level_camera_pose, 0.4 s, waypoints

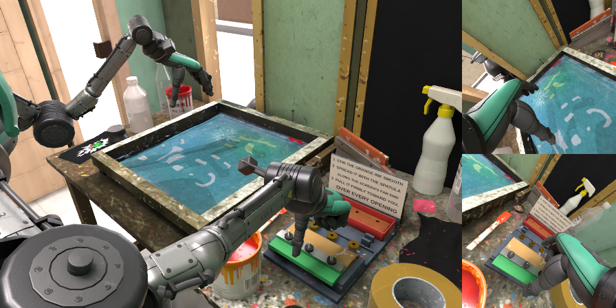R 125 490 517, -1 100 5, 67 -3 74, 70, tips 16 -11 123, 15 106 124, 6 44 74, -10 40 66, -22 39 60. L -132 362 929, 0 100 0, -81 0 -59, 96, tips 15 12 123, 21 -106 124, 4 -106 125, -13 -107 122, -28 -104 102. Base. Camera 597, -3 51 86, 100 7 0
R531623379499600505567497574070t500500500i500500500m500500500r500500500l500500500 L467591482500600500419500441096t500500500i500500500m500500500r500500500l500500500 B500500500

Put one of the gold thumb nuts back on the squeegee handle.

R531623382499600501567500574057t499510502i500490502m500499499
